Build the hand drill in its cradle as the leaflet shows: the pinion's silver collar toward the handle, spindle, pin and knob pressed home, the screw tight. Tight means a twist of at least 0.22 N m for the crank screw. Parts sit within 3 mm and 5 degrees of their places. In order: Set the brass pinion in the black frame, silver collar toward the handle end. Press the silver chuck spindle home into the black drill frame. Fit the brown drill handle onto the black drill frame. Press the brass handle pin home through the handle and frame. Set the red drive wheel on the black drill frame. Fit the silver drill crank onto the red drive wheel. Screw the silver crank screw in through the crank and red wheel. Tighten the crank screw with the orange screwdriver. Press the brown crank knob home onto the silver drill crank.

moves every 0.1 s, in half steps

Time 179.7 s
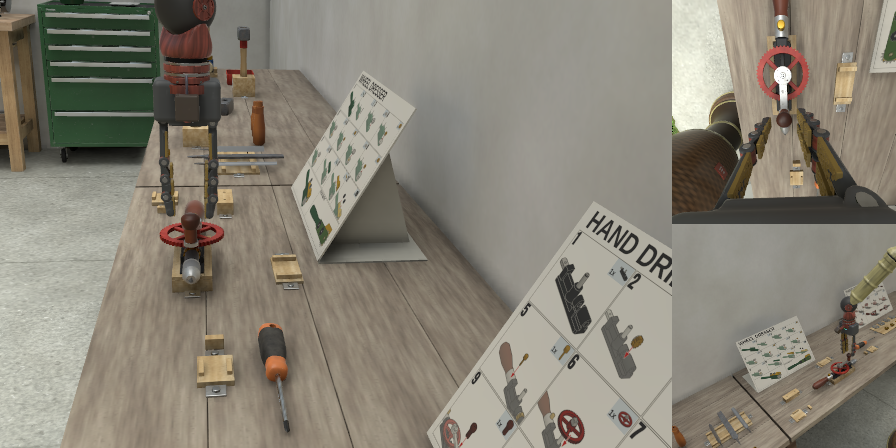C520 R447582504500600498598501518042e397443448

R479396494
R471390493
R469400492
R477426493
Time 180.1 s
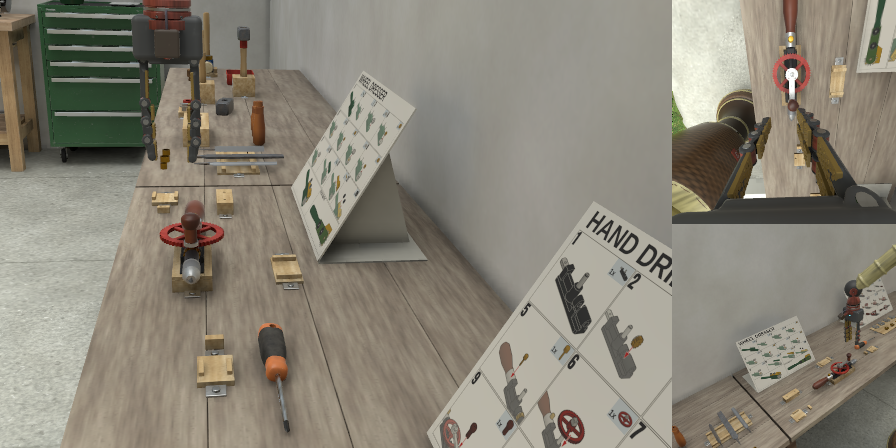C520 R441561503500600499598500518042e387434438

R486454497
R494478498
hold
R499496497500500500500
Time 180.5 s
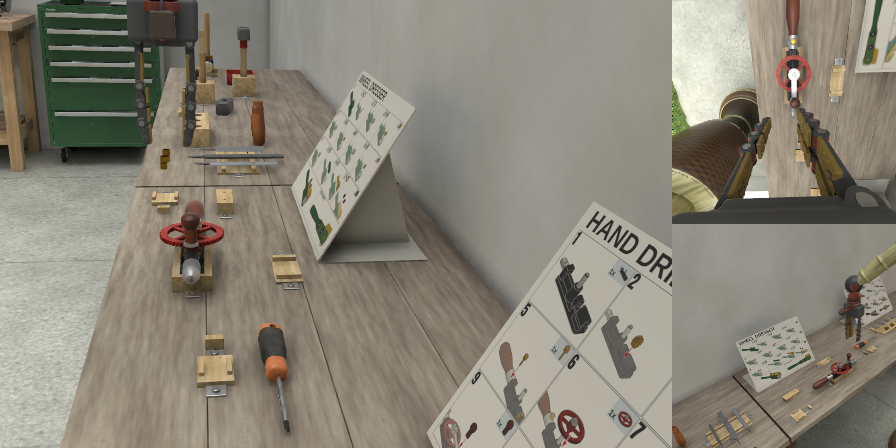C520 R440557503500600498598501518042e384433436

hold
hold
hold
hold
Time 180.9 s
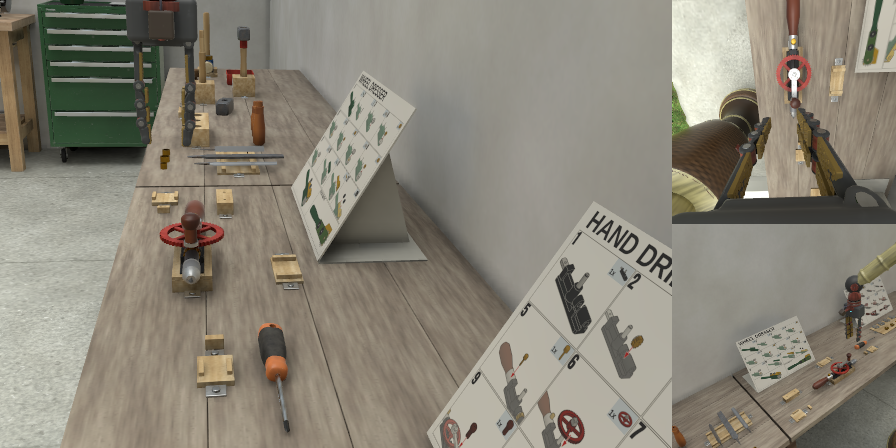C520 R440557503500600498598500518042e384433435

hold
hold
hold
hold
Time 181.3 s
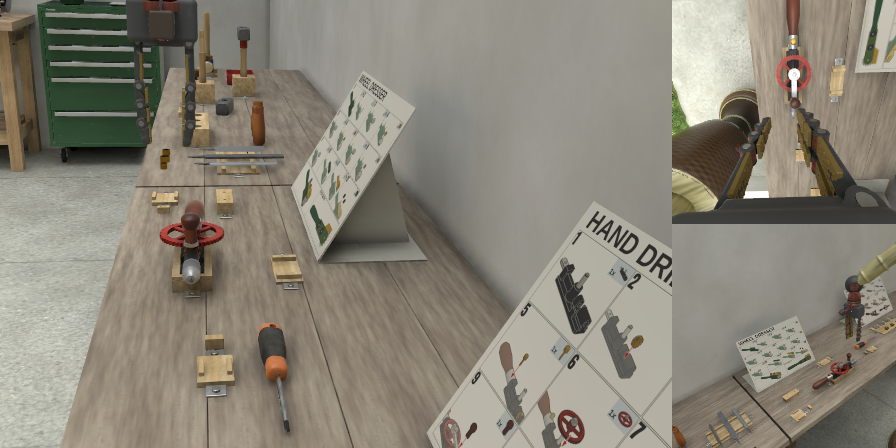C520 R440557503500600498598500518042e384433436

done
